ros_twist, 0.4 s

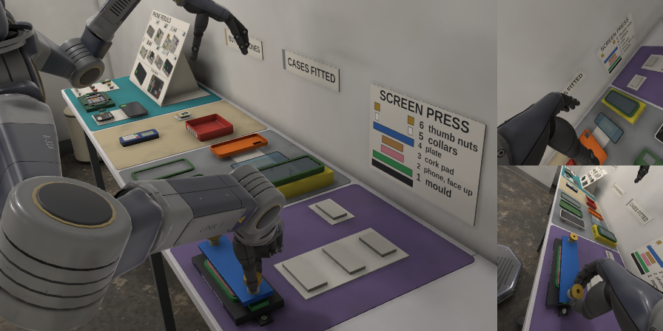R 374 -239 73, 0 -1 -100, 44 90 0, 24, tips 15 27 124, 24 66 125, 6 66 125, -10 43 56, -22 42 51. L 555 250 313, 0 -1 -100, -95 31 0, 96, tips 15 12 123, 21 -106 124, 4 -106 125, -13 -107 122, -28 -104 102. Base. Camera 107 -877 610, 36 82 -44, 89 -44 -9

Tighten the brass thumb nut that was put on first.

right_twist: {linear: {x: 0.001, y: 0.001, z: 0.000}, angular: {x: 0.02, y: 0.01, z: 1.89}}
right_gripper: {position: 0.031}
right_thumb: {thumb_x: -0.001, thumb_y: -0.009, thumb_z: 0.001}
right_index: {index_x: 0.000, index_y: 0.006, index_z: 0.000}
right_middle: {middle_x: 0.000, middle_y: 0.009, middle_z: 0.001}
right_ring: {ring_x: 0.000, ring_y: 0.000, ring_z: 0.000}
right_little: {little_x: 0.000, little_y: 0.000, little_z: 0.000}
left_twist: {linear: {x: 0.000, y: 0.000, z: 0.000}, angular: {x: 0.00, y: 0.00, z: 0.00}}
left_gripper: {position: 0.096}
left_thumb: {thumb_x: 0.000, thumb_y: 0.000, thumb_z: 0.000}
left_index: {index_x: 0.000, index_y: 0.000, index_z: 0.000}
left_middle: {middle_x: 0.000, middle_y: 0.000, middle_z: 0.000}
left_ring: {ring_x: 0.000, ring_y: 0.000, ring_z: 0.000}
left_little: {little_x: 0.000, little_y: 0.000, little_z: 0.000}
cmd_vel: {linear: {x: 0.000, y: 0.000}, angular: {z: 0.000}}
